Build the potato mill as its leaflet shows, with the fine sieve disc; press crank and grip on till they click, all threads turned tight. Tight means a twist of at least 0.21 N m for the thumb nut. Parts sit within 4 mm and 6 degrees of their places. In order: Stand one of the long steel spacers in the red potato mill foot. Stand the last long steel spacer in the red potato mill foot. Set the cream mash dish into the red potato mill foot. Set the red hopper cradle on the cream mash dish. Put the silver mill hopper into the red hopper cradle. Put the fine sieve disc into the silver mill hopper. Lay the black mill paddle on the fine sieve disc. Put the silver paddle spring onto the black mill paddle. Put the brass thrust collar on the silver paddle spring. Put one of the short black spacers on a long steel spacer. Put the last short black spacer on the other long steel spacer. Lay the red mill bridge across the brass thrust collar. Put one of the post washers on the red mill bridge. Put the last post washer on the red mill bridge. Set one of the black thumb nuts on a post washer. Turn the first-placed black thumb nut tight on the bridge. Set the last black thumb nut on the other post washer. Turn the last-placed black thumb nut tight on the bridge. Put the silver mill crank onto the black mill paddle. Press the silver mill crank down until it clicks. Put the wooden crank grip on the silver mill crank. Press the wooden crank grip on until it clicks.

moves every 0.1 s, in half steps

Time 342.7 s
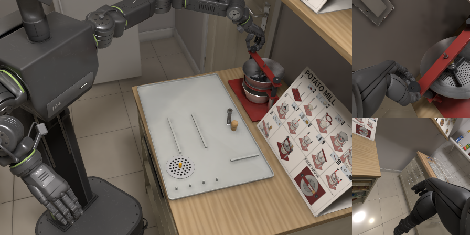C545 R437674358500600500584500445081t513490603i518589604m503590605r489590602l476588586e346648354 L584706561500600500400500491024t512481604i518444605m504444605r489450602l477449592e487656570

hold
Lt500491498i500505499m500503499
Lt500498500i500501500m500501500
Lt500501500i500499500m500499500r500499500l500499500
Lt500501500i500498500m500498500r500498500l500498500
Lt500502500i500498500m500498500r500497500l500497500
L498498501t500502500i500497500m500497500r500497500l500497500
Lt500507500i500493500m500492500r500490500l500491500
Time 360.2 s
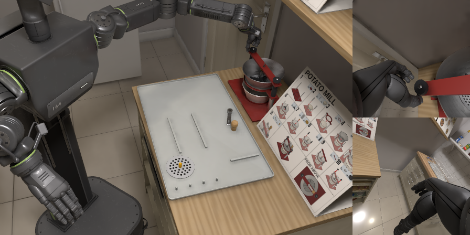C545 R437674358500600500584500445081t513490603i518589604m503590605r489590602l476588586e346648354 L583708565500600500430500429040t513487605i517435605m503435605r490434602l477432592e492659565

L504496470t500495500i500505500m500505500r500505500l500503500
L502498484t500495500i500506500m500505500r500505500l500503500
Lt500495500i500506500m500505500r500505500l500503500
Lt500495500i500506500m500505500r500505500l500503500
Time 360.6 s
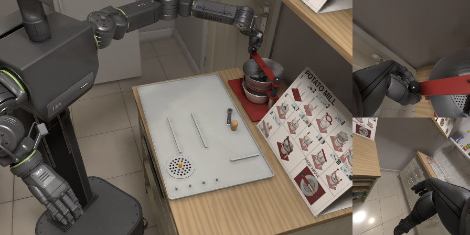C545 R437674358500600500584500445081t513490603i518589604m503590605r489590602l476588586e346648354 L584708561500600500430500429027t512482605i517442606m503442605r490441602l477437592e493659564

Lt500501500i500506500m500505500r500505500l500503500
Li500501500m500505500r500505500l500503500
Lm500505500r500505500l500504500
Lt500496499i500504499m500500499r500506500l500506500
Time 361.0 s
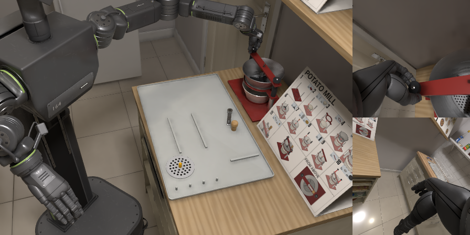C545 R437674358500600500584500445081t513490603i518589604m503590605r489590602l476588586e346648354 L584708562500600500430500429025t512483605i517444606m503446606r490447602l477440592e493659564

Lt501485497i500509498m500503499r500505500l500510500
Lt502476493i500514496m500505497
Lm500506498
Lt503477493i499514495m501507497r500501500
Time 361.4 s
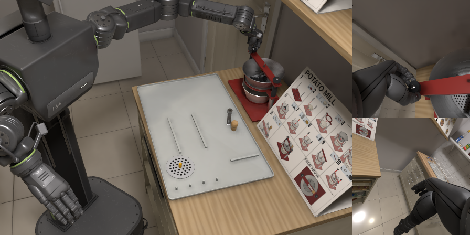C545 R437674358500600500584500445081t513490603i518589604m503590605r489590602l476588586e346648354 L584708562500600500430500429021t512480604i518445606m503447605r490452602l477450592e493659564

L498498499i499515495
Lt503477493
Lt503476492
Li498516495
L501498498t503475491m500507497
Lt504475491i498517494m500508497
Lt504474491
